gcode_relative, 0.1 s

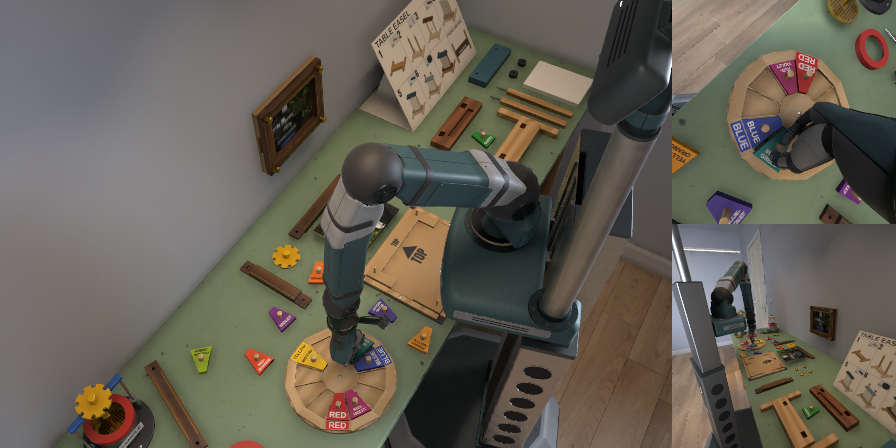R 308 192 50, -20 -57 -80, 27 75 -60, 0, tips 17 38 123, 18 60 109, 6 44 74. Base. Camera 127 846 1424, 19 -57 -80, -96 -27 -3

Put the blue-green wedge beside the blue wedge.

G91 G1 X0.4 Y0.2 Z-1.2
